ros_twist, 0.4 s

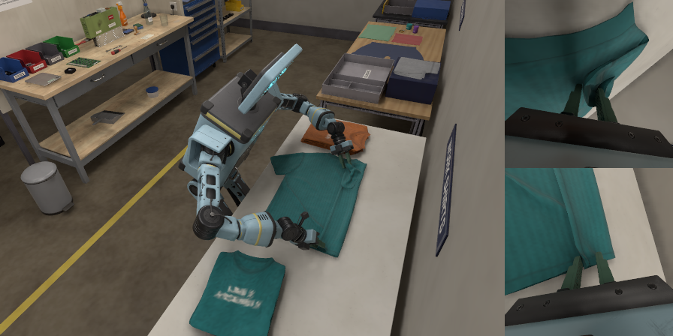R 563 -274 828, 55 44 -71, 80 -4 59, 26. L 534 289 829, 52 -54 -66, 80 5 59, 26. Base. Camera 753 -1192 2013, -36 68 -64, 90 44 -3

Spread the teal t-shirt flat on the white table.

right_twist: {linear: {x: -0.016, y: -0.017, z: 0.039}, angular: {x: 0.00, y: 0.00, z: 0.00}}
right_gripper: {position: 0.026}
left_twist: {linear: {x: -0.016, y: 0.018, z: 0.037}, angular: {x: 0.00, y: 0.00, z: 0.00}}
left_gripper: {position: 0.026}
cmd_vel: {linear: {x: 0.000, y: 0.000}, angular: {z: 0.000}}
